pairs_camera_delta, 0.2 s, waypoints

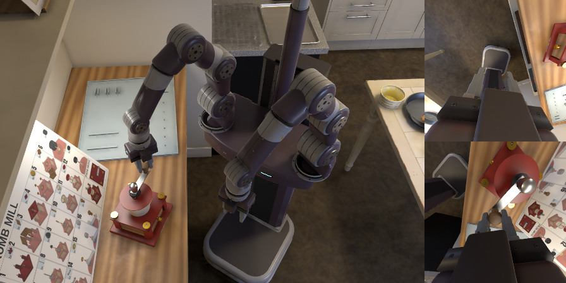R -233 84 1286, -2 65 76, -86 38 -35, 28. L 70 219 1152, 0 62 78, -84 -42 33, 46. Base. Camera 1292, 0 -62 -78

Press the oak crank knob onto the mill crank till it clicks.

R: position x=-3 y=+1 z=-13 rotation rx=+6.7 ry=+2.1 rz=-1.6 grip=-28 | L: position x=+0 y=+0 z=+0 | base forward=+0 left=+0 turn_left=+0.0
